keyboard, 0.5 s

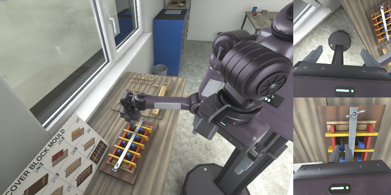R -129 752 600, 0 100 0, 95 0 -31, 14. L 146 334 191, 0 100 0, -55 0 84, 110. Base. Camera 854, -4 66 75, 100 5 0

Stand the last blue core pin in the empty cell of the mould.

R> d1 f8 s1 x14
